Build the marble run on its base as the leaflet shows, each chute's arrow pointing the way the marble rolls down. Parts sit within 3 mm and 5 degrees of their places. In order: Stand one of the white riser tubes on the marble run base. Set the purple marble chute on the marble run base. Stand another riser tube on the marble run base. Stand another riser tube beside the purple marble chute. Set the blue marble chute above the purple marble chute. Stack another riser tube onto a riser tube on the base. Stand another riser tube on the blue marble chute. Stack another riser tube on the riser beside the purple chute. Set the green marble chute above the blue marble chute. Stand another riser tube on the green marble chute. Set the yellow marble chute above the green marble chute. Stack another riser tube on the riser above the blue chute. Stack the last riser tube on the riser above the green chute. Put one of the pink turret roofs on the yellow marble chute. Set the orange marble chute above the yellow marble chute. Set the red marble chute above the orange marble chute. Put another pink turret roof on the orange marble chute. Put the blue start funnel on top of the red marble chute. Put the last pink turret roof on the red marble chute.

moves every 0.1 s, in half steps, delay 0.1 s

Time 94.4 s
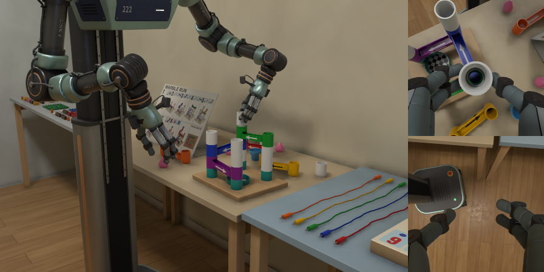C515 R467581515525594524571499430055t500463646i512535647m488536646e387539545 L532583633451587493485500599032t500525645i512476646m488476647e505513691

L497502500
hold
hold
L499498502t500491497i500506498m500507498
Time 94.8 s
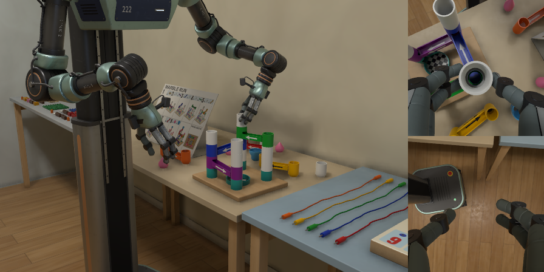C515 R467581515525594524571499430055t500463646i512535647m488536646e387539545 L532584633451587493485500599032t500525645i512476646m488476647e505514690

L499496502t500497499i500502499m500503499
Lt500501500i500499500m500499500
L497492500t500502500i500498500m500498500
L497482500t500503500i500497500m500497500
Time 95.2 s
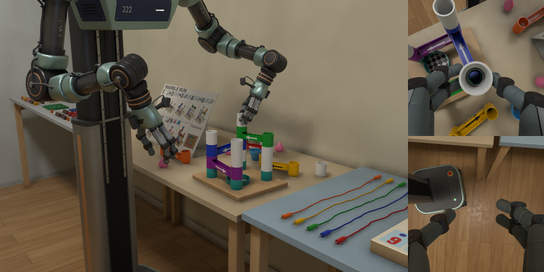C515 R467581515525594524571499430055t500463646i512535647m488536646e387539545 L532583634451587493485500599036t500527645i512474646m488475647e505513691

L498468499500498497500t500504500i500496500m500496500
L505456497502494494500t500509500i500491500m500490500
L515452492503488490500
L534464484506476481500
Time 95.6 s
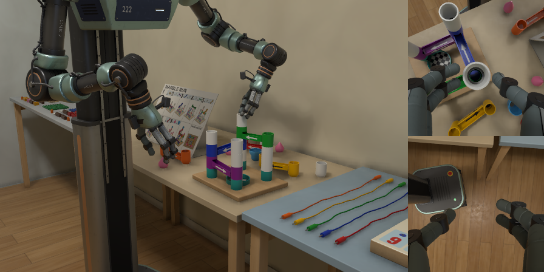C515 R467581515525594524571499430055t500463646i512535647m488536646e387539545 L534576633455589492481499598050t500534645i512467646m488467647e510504696

L553482474508462472500i500497500
L569488464504450464500
L583484455501442459500t500501500
L585476452494440458500
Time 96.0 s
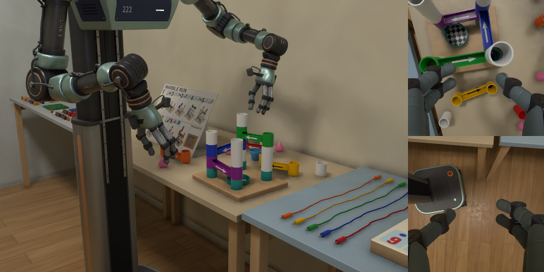C515 R467581515525594524571499430055t500463646i512535647m488536646e387539545 L549573626481597485451504587055t500537645i512465646m488464647e514498697

L581472451487440463500
L564484465485446474500
L550504482486446486500
L541540504484436497500
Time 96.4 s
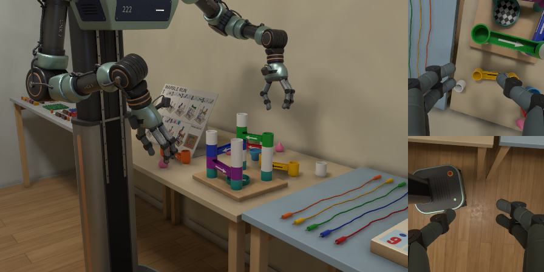C515 R467581515525594524571499430055t500463646i512535647m488536646e387539545 L564570618508596475423522559056t500537645i512465646m488464647e515498697

L539570522481422507500
L531592537478412513500
L525604548477404515500
L510612556477402518500
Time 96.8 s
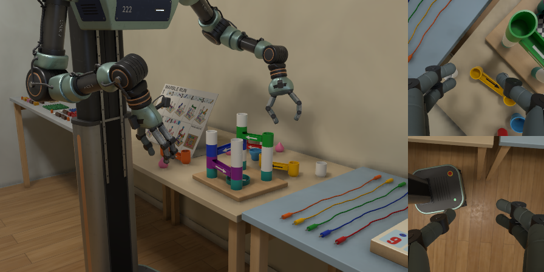C515 R467581515525594524571499430055t500463646i512535647m488536646e387539545 L572588624518593469402519502056t500537645i512465646m488464647e507508695

L497616560480404517500
L484612560483410517500
L475602555486422514500
L476578540491444511500
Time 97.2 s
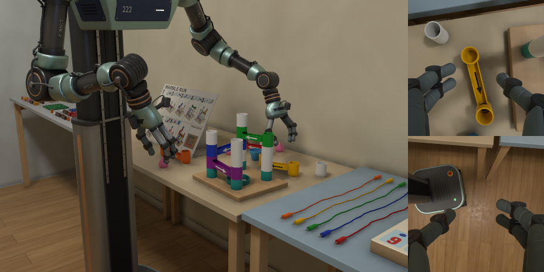C515 R467581515525594524571499430055t500463646i512535647m488536646e387539545 L570611637526592471419504441056t500537645i512465646m488464647e496518690

L482554524495468506500
L492526509497486503500
L496508502
hold
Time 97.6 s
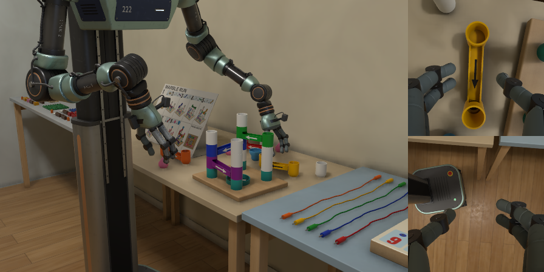C515 R467581515525594524571499430055t500463646i512535647m488536646e387539545 L568619640527592472429500429056t500537645i512465646m488464647e493521687

hold
L497514500t500495500i500505500m500505500
L497532500
L498548499t500495500m500505500
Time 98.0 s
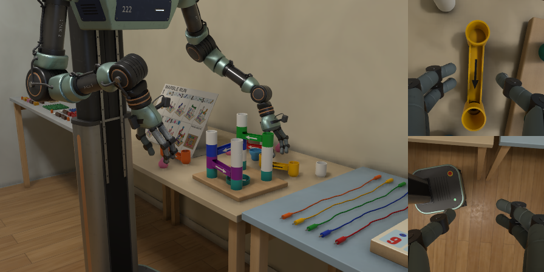C515 R467581515525594524571499430055t500463646i512535647m488536646e387539545 L568622640527592472429499430050t500534645i512467646m488467647e493523685

L500554500501500498500t500495500i500505500m500505500
L500546500t500495500i500505500m500506500
L497530500t500495500i500505500
L497514500t500495500i500505500m500506500
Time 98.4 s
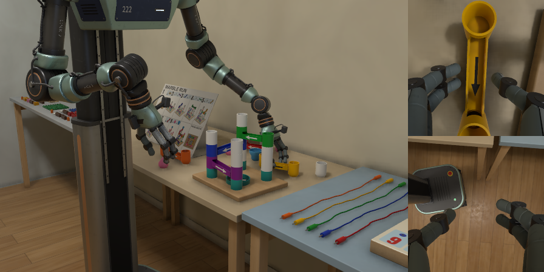C515 R467581515525594524571499430055t500463646i512535647m488536646e387539545 L568631640527592473429500430039t500528645i512473646m488473647e493528677

Lt500495500i500505500m500506500
Lt500495500i500505500m500506500
Lt500495500i500505500m500506500
Lt500495500i500504500m500506500
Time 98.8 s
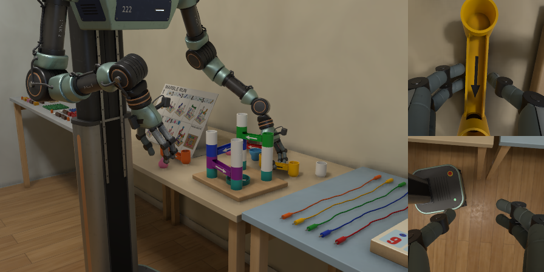C515 R467581515525594524571499430055t500463646i512535647m488536646e387539545 L568632640527592473429500430027t500523645i512478646m488479647e493529676

Lt500495500i500505500m500506500
Lt500501500i500505500m500501499
Lt500497499i500501500m500503499
L499496502t500492497i500504498m500507497
L498484499t500486495i500506497m500510497
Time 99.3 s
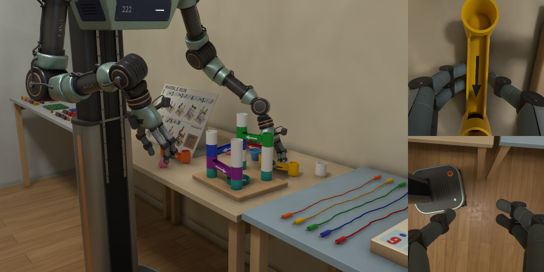C515 R467581515525594524571499430055t500463646i512535647m488536646e387539545 L568632640527592473429500430024t500522646i512481647m488481647e493529677

L501466496498502499500i500508497
L511438483500512494500m500510497
L521412468501524493500
L530396449502538488500
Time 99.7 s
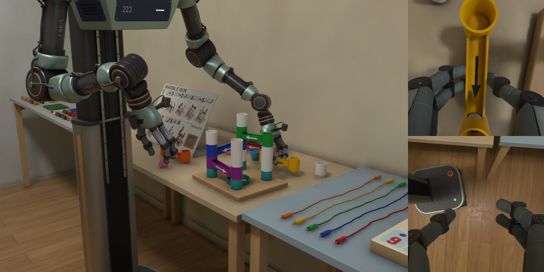C515 R467581515525594524571499430055t500463646i512535647m488536646e387539545 L570623638528592471425502434022t500520645i512481646m488481647e494524683

L532392438503550484500
L527388428504556483500
L517386428507558482500
L501382428507562482500
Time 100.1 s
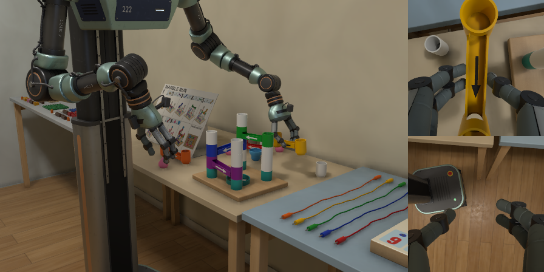C515 R467581515525594524571499430055t500463646i512535647m488536646e387539545 L575601624526590464408512464022t500520645i512481646m488481647e501518688

L487384434508564481500
L473382436510568479500
L463390442511568481500
L455408454511560483500
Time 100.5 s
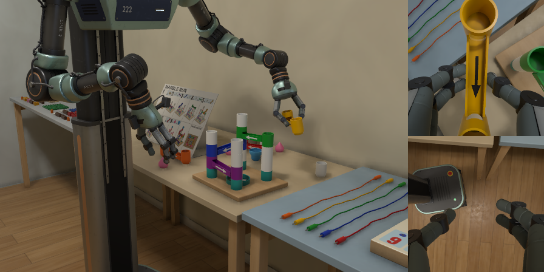C515 R467581515525594524571499430055t500463646i512535647m488536646e387539545 L572577611521589460404527510022t500520645i512481646m488481647e509509692

L451434469510550488500
L440472484511542499500
L428502499512540510500
L406526509515540523500
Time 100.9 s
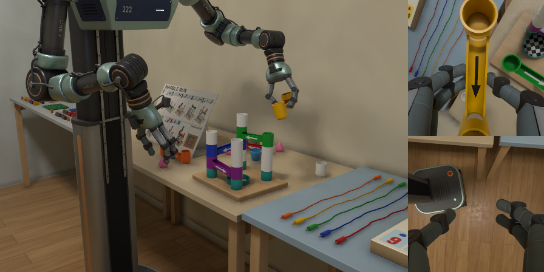C515 R467581515525594524571499430055t500463646i512535647m488536646e387539545 L561567605511592462416529545022t500520645i512481646m488481647e510507693

L389536516515542529500
L382532516513544532500
L388524515510544529500
L409514509505538525500
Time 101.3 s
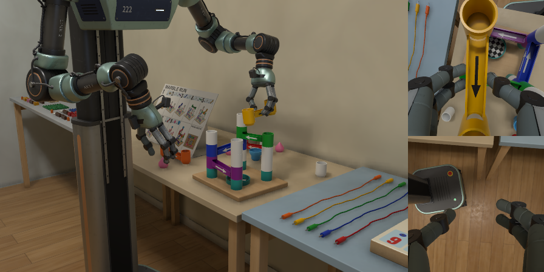C515 R467581515525594524571499430055t500463646i512535647m488536646e387539545 L539574608482594471430508571022t500520645i512481646m488481647e502516689

L440508506503526518500
L468502504
L487500502500504503500
L499498502
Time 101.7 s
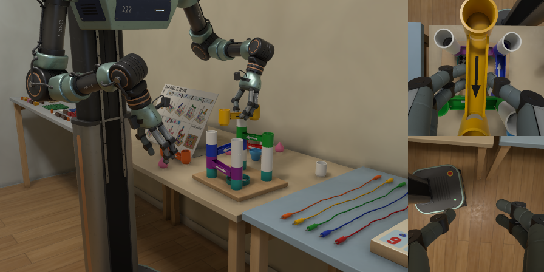C515 R467581514525594524571499430055t500463646i512535647m488536646e387539545 L527575610469592477442500581022t500520645i512481646m488481647e498520687

hold
L501498498
L509502486
L519508471
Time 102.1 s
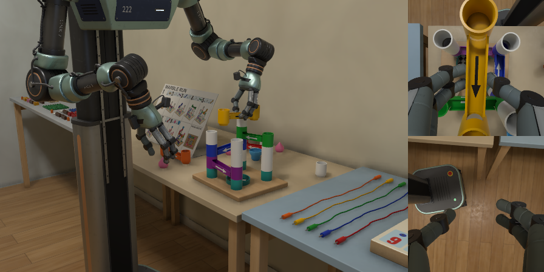C515 R467581515525594524571499430055t500463646i512535647m488536646e387539545 L528575609468592477442501581022t500520645i512481646m488481647e498522685

L534514450501502498500
L547520435
L539524441
L526528459
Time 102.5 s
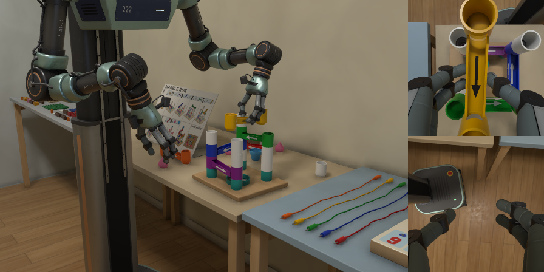C515 R467581515525594524571499430055t500463646i512535647m488536646e387539545 L536579599468592477443500582022t500520645i512481646m488481647e497533665

L511526483
L503522497498500499500
L497520503
L499516502
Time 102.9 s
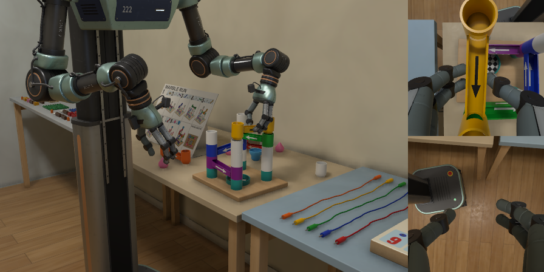C515 R467581515525594524571499430055t500463646i512535647m488536646e387539545 L538585595468592477443501582022t500520645i512481646m488481647e496535660

L499510502
L498502499
hold
hold
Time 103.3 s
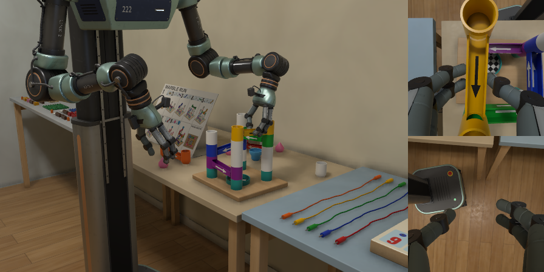C515 R467581514525594524571499430055t500463646i512535647m488536646e387539545 L538586595469592477443501582022t500520645i512481646m488481647e496535660

hold
Lt500491497i500506498m500508498
L499496502t500497499i500502499m500503499
Lt500501500i500499500m500499500
L499492502t500502500i500498500m500498500
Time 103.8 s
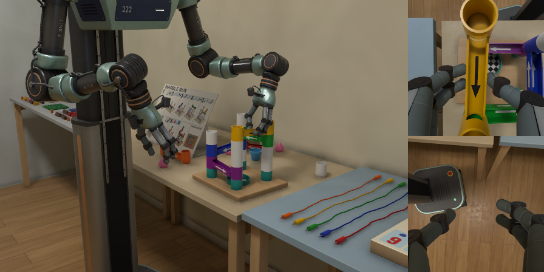C515 R467581514525594524571499430055t500463646i512535647m488536646e387539545 L538586595469592477443501582023t500521645i512480646m488481647e496535660

L497484500t500503500i500497500m500497500
L497470500t500504500i500496500m500496500
L501450496500498497500t500512500i500488500m500487500
L508434491497494495500t500514500i500486500m500485499
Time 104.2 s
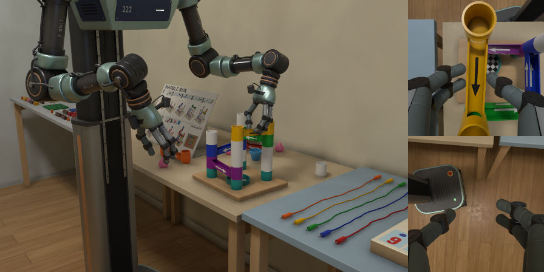C515 R467581514525594524571499430055t500463646i512535647m488536646e387539545 L538582595469592477443501582031t500525645i512477646m488477647e498534661

L520434473492486488500i500488500
L535444456487476478500
L547446438479468472500m500497500
L557444430475462468500
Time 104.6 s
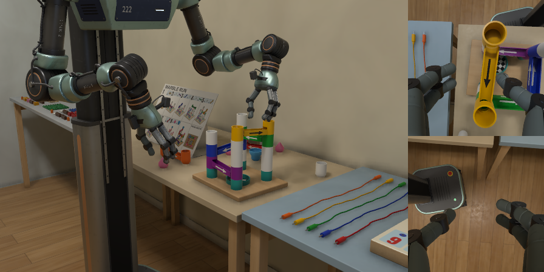C515 R467581515525594524571499430055t500463646i512535647m488536646e387539545 L544570588483593468434513574057t500537645i512464646m488464646e500534662

L555456444477462475500
L551476465482462485500
L552506489488458498500
L560534506494448508500
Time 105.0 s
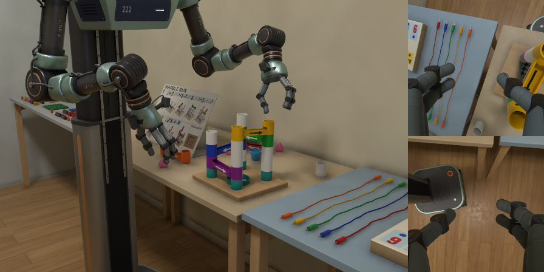C515 R467581514525594524571499430055t500463646i512535647m488536646e387539545 L557563577508588453420533550058t500538645i512463646m488463646e500534660

L573558522496436515500
L584572534496424517500
L585578545496420517500
L580578552494422516500
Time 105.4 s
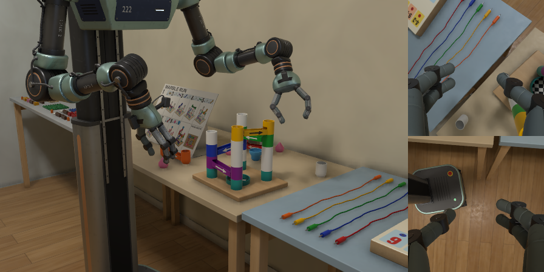C515 R467581514525594524571499430055t500463646i512535647m488536646e387539545 L573575582519588457403524506058t500538645i512463646m488463646e502533659

L576578562494422513500
L571576568494422510500
L566574574491424508500
L562574581489424507500
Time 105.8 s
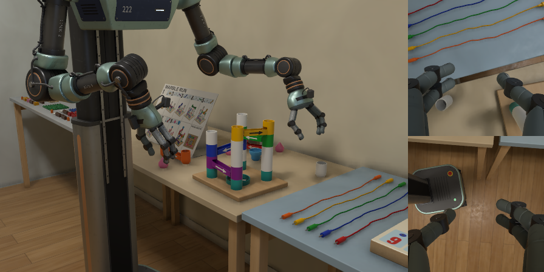C515 R467581515525594524571499430055t500463646i512535647m488536646e387539545 L589592595532589467413513453058t500538645i512463646m488463646e505532659

L557572587489424504500
L550566589490426502500
L542564593489430501500
L533556585488440498500
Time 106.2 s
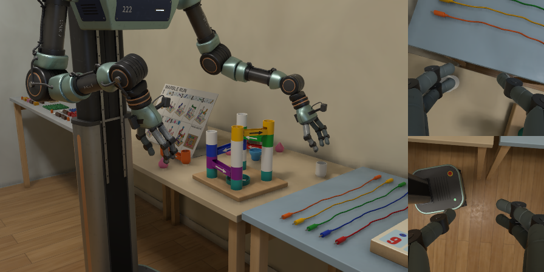C515 R467581515525594524571499430055t500463646i512535647m488536646e387539545 L601606613543588480449505414058t500538645i512463646m488463646e508531659

L520546564491456498500
L512532539496472499500
L504518519498486499500
hold
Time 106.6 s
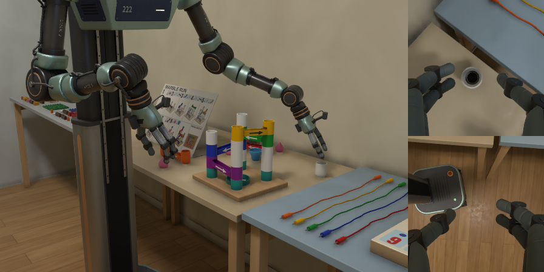C515 R467581515525594524571499430055t500463646i512535647m488536646e387539545 L606616625548587488475500403058t500538645i512463646m488463646e510531658

hold
hold
hold
L496514499t500496500i500504500m500504500
